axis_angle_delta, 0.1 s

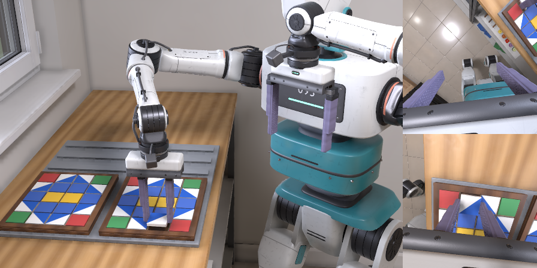R 480 -190 53, 0 0 -100, 58 -81 0, 47. L 295 79 283, 0 0 -100, 0 -100 0, 128. Base. Camera 1230 681 787, -66 -63 -41, -68 73 -2

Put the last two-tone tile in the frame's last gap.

right position: 0.0 0.3 -0.1; rotation: -0.16 0.00 0.99 0.8; gripper: 4.2
left position: 0.0 0.0 0.0
base: 0.0 0.0 0.0
